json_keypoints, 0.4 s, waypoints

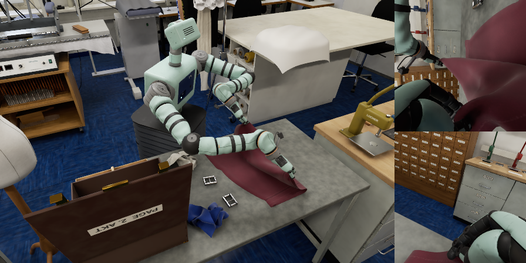R 720 -244 134, 33 37 -87, 75 -67 0, 0, tips 13 50 97, 18 38 101, 4 48 105. L 449 -8 177, 51 41 -76, -63 78 0, 0, tips 13 -39 101, 17 -51 105, 4 -48 105. Base. Camera 684 -1086 935, -34 72 -61, 91 42 -2
{"right": {"points": [679.8, -288.6, 237.5, 712.1, -237.0, 133.6, 727.0, -250.3, 133.5], "thumb": [12.6, 50.0, 97.3], "index": [17.7, 37.7, 100.7], "middle": [4.0, 47.7, 104.7]}, "left": {"points": [388.0, -57.0, 268.5, 442.4, -0.5, 177.1, 454.9, -16.1, 177.1], "thumb": [13.2, -39.0, 101.0], "index": [16.7, -51.2, 105.2], "middle": [4.4, -48.4, 104.5]}, "base": [0.0, 0.0, 0.000]}

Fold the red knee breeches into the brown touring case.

{"right": {"points": [660.2, -314.9, 209.9, 692.1, -263.3, 105.9, 707.1, -276.6, 105.7], "thumb": [16.6, 66.4, 85.5], "index": [15.8, 26.9, 94.0], "middle": [4.1, 36.3, 98.7]}, "left": {"points": [348.7, -99.3, 227.1, 407.0, -41.6, 139.0, 419.4, -57.3, 139.1], "thumb": [18.1, -64.5, 84.8], "index": [16.1, -27.3, 93.7], "middle": [4.0, -37.7, 99.2]}, "base": [0.0, 0.1, 0.000]}
